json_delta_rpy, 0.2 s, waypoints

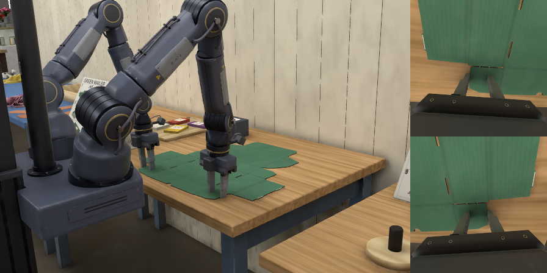R 407 -187 16, -1 7 -100, 5 -100 -7, 41. L 389 172 15, 0 -7 -100, 6 -100 7, 41. Base. Camera -398 -1141 531, 60 75 -27, 77 -63 -4

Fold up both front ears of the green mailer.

{"right": {"position": {"x": 0.4, "y": 7.0, "z": 21.4}, "rotation": {"roll": 0.3, "pitch": 0.0, "yaw": 0.0}, "grip": 0.37}, "left": {"position": {"x": 0.6, "y": -7.5, "z": 21.2}, "rotation": {"roll": -0.4, "pitch": -0.1, "yaw": -0.1}, "grip": 0.36}, "base": {"forward": 0.1, "left": 0.0, "turn_left": 0.0}}
